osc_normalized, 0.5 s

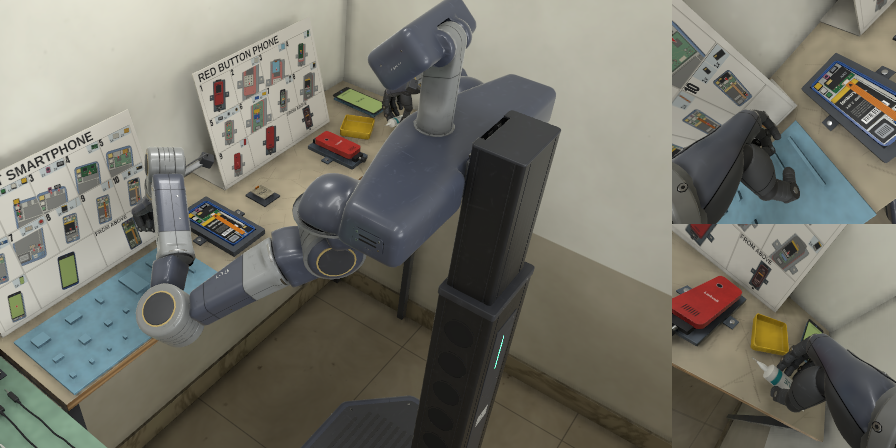R 419 -529 60, 0 0 -100, 100 0 0, 22, tips 15 27 125, 21 64 126, 4 65 126, -12 61 122, -27 60 109. L 512 206 70, -25 5 -97, -95 17 26, 28, tips 16 -17 107, 16 -77 108, 6 -43 74, -10 -40 66, -22 -40 59. Base. Camera -434 918 1078, 45 -62 -64, -79 -61 4

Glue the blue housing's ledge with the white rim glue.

[0.039, 0.346, 0.246, -0.210, -0.026, 0.170, 0.84, 0.000, 0.000, 0.000, 0.000, 0.000, 0.000, 0.000, 0.000, 0.000, 0.000, 0.000, 0.000, 0.000, 0.000, 0.000, 0.000, 0.000, 0.000, 0.000, 0.000, 0.000, 0.41, 0.000, 0.000, 0.000, 0.000, 0.000, 0.000, 0.000, 0.000, 0.000, 0.000, 0.000, 0.000, 0.000, 0.000, 0.000, 0.000, 0.000, 0.000]
